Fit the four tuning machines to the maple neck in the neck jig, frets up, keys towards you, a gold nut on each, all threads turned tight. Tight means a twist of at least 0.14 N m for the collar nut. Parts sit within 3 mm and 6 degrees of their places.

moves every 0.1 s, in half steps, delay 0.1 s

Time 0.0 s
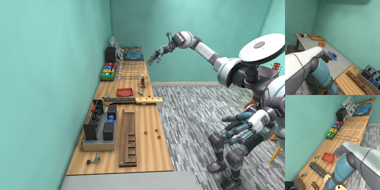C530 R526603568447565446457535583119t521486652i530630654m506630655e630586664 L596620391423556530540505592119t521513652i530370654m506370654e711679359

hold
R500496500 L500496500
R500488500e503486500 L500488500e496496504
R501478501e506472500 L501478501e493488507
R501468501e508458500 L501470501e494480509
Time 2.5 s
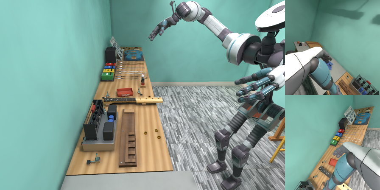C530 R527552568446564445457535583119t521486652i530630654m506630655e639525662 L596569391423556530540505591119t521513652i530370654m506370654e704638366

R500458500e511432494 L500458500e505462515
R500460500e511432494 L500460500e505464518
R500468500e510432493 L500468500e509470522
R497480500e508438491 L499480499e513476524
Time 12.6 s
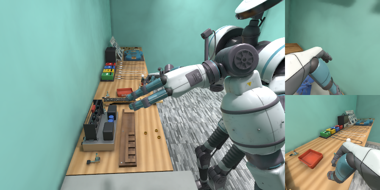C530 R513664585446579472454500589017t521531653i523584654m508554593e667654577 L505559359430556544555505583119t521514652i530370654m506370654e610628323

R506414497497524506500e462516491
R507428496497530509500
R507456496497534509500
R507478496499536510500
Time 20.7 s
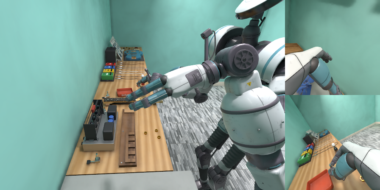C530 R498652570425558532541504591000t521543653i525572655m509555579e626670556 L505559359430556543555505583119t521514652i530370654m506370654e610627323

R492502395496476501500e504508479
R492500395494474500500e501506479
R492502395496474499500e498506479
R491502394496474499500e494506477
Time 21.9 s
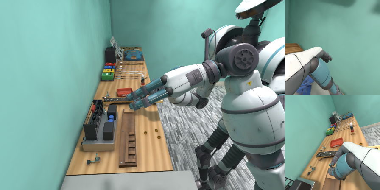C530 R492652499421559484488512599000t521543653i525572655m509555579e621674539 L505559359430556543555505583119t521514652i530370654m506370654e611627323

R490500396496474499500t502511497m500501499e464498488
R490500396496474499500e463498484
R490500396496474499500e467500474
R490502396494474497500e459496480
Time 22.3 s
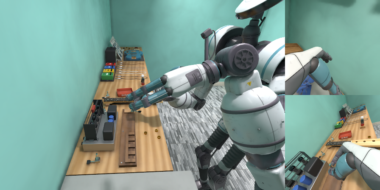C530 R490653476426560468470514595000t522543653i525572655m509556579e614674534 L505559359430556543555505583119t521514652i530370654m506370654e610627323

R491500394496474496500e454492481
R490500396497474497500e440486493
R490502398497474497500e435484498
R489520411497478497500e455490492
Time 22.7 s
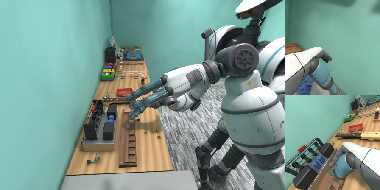C530 R488652452435560454454517587000t522543653i525572655m509556579e604673530 L505559359430556543555505583119t521514652i530370654m506370654e610627323

R490536424497482497500e480496486
R495552453497488497500e504502499
R498554484e517504511
R501538501
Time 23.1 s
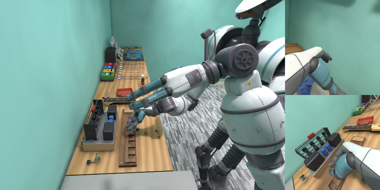C530 R486661438441561447445519582000t522543653i525572655m509556578e598671527 L505559359430556543555505583119t521514652i530370654m506370654e610627323

hold
hold
hold
R500502500
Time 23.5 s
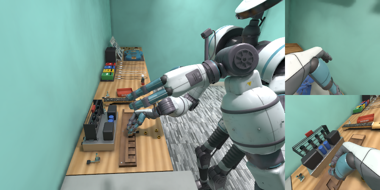C530 R486664439441560446445519581000t522543653i525572655m509556578e600672529 L505559359430556543555505583119t521514652i530370654m506370654e610627323

hold
hold
hold
R501502501499500501500
R504506501496498501500
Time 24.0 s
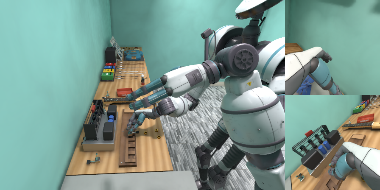C530 R486664439441560446445519581000t522543653i525572655m509556578e600672529 L505559359430556544555505583119t521514652i530370654m506370654e611627323

R506510500494498500500
R506510500t503510497
R503508500497500500500
R500508500
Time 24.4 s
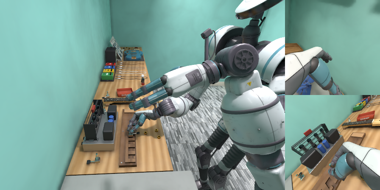C530 R488666439441558444444521580000t522543653i525572655m509556578e602672530 L505559359430556544555505583119t521514652i530370654m506370654e611627323

R500508500
R499508501
R496504504
R492500506
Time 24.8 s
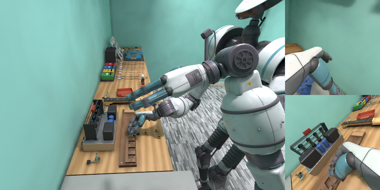C530 R487668439441558444444522580000t523543653i525572655m509556578e603672530 L505559359430556544555505583119t521514652i530370654m506370654e610627323

R490500507
R494502506503500503500
R500502500507500510500
R504504496512500514500t500509498i501491497e500498508
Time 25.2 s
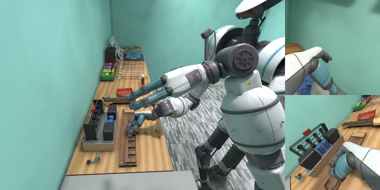C530 R486668440441558444444519580000t524543653i525572655m509556578e603672531 L505559359430556543555505583119t521514652i530370654m506370654e611627323

R508506494512500514500t499505499i500494498
R508508494510500513500i500495498m500499502
R507510493509500508500t500506498i501494498
R496498501497500497500t499508498i501492498m500500501
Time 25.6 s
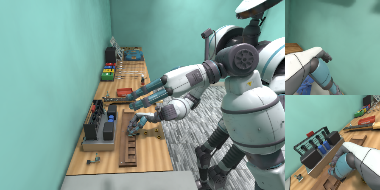C530 R487668439435556449442507581001t524543653i524573655m509555580e603672533 L505559359430556543555505583119t521514652i530370654m506370654e611627323

R494498503t499507498i501491498m500500499
hold
Rm500500499
hold
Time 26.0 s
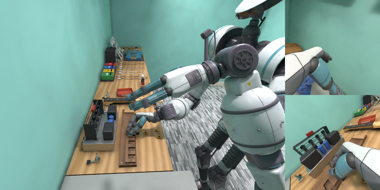C530 R487668439436556448443510581000t522543653i524572655m509555579e604672533 L505559359430556544555505583119t521514652i530370654m506370654e611627323

hold
R500494500t500504499i501495498
R500488500500500497500m500500502
R500484497491500489500t500505499
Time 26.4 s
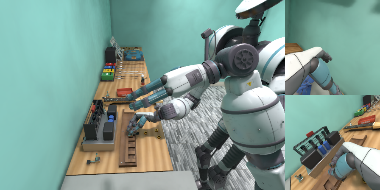C530 R487668439436556448443510581001t522543653i524572655m509555579e603672532 L505559359430556544555505583119t521514652i530370654m506370654e611627323

R501484496486502480500m500500503e491500483
R503490497490500485500
R501496499497500494500t501506498
Rt501507498i501494498m500500499
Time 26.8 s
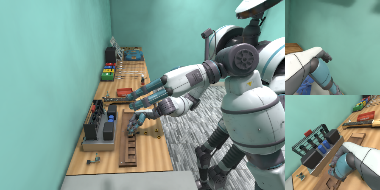C530 R487665439442559444444522580001t522542653i524572655m509555582e602672530 L505559359430556543555505583119t521514652i530370654m506370654e611627323

hold
Rt501507498i501493498m500500498
hold
Rt501508498m500500498
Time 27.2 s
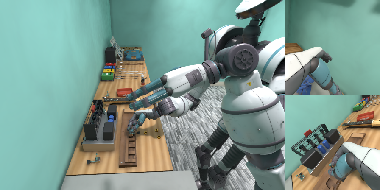C530 R487665439442559444445522580001t522543653i524572655m509555580e602672530 L505559359430556544555505583119t521514652i530370654m506370654e611627323

hold
Ri501492498
hold
Rt501508498
R500500500501498499500t501509498
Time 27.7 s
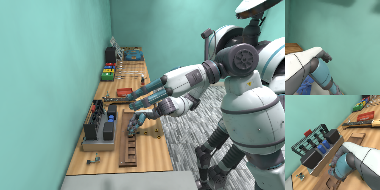C530 R487665439442559444445522580001t522543653i524572655m509555579e602672530 L505559359430556544555505583119t521514652i530370654m506370654e611627323

R501502499506494491500
R501504499511488486500i501491497
R501506499510490487500t502510497
R500508500t502511497i502490497
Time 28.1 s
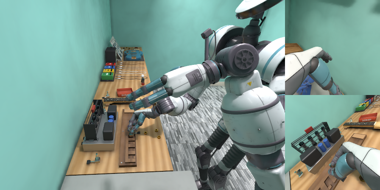C530 R488666438449565444441521578000t522543654i524572655m509555579e599671530 L505559359430556543555505583119t521514652i530370654m506370654e611627323

R500508500
R500508500
R497506503
R493504507
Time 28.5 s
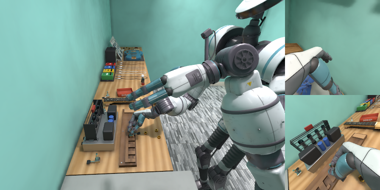C530 R488667438450566444441521578000t522543653i525572655m509555579e599671530 L505559359430556544555505583119t521514652i530370654m506370654e611627323

R490504507
R489504509
R490502507501500501500
R497502503506500508500e496498510
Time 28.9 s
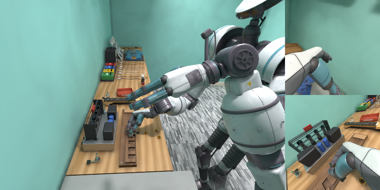C530 R486668440450567444441521578000t523543653i525572655m509555579e598671531 L505559359430556544555505583119t521514652i530370654m506370654e611627324

R504504496510500513500t499507498i500492498
R508506494512500514500t499504498i500495498m500500501
R507506493512500514500t499505498m500500502
R507506493509500511500
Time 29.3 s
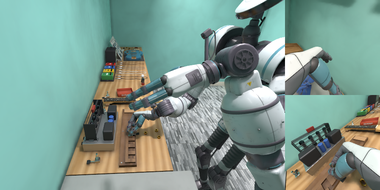C530 R487669440445566449440511579001t522542653i524572655m509555579e598671532 L505559359430556544555505583119t521514652i530370654m506370654e611627323

R507508493507500507500m500500502
R508508494506500506500
R507508496504500504500m500500502 L500500500
R503506497t501507499i501495499m500500501
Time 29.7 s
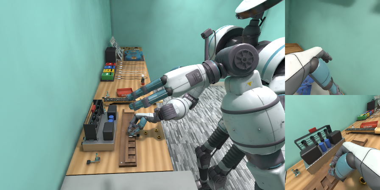C530 R488670438441565453439503579001t522542653i524572655m509555582e600671532 L505559359430556543555505583119t521514652i530370654m506370654e611627323

R501504499t501508498i501493498m500500499
R501504499500500500500i501492498m500500498
Rt500509497i501490497m500500497
R500500500i502489497
